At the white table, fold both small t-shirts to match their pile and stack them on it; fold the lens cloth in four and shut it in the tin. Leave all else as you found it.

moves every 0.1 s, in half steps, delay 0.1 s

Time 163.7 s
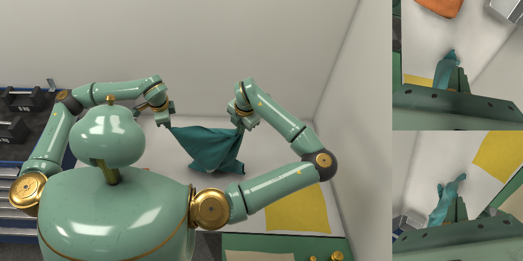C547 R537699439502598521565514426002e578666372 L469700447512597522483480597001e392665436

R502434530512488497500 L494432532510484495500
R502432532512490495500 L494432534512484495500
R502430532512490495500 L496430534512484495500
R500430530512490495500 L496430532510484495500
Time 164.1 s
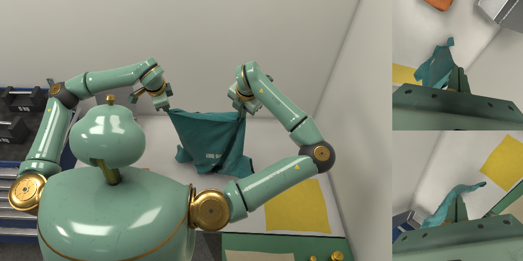C547 R537685446503596529572518433002e575659376 L468685454513594531471474592001e392655433

R502428530512490495500 L496430532510482493500e507466486
R502430530512490495500 L494432532512482493500e505470486
R500430532512490495500 L494430532512484493500
R500430532512490495500 L496430532512484493500
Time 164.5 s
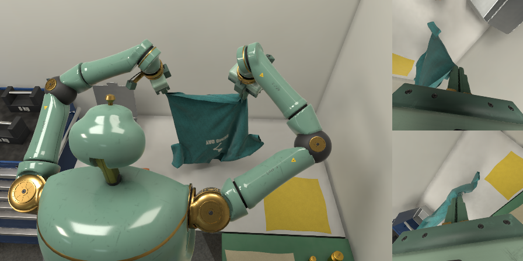C547 R537670452504593537577521440002e571652379 L467670461514591540459469585001e393648430

R500430530512490495500 L496430532512482493500
R500438526512490495500 L498438528510484493500
R501446522510492495500 L499446524510486493500
R501458516508494496500 L499460518508490494500
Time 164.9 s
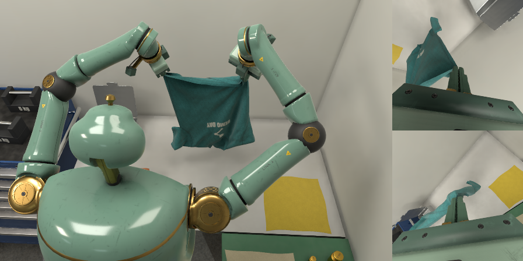C547 R538656458504589544582522447002e566646381 L467656467514587548447465577001e396641425

R499470512506496496500 L497470512506494496500
R500484506
L500494500502498498500
hold
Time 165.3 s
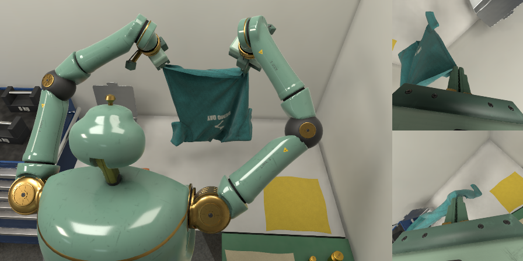C547 R538652460505588547583522449002e565644382 L467653469514585551444464575001e397639424

hold
hold
hold
hold
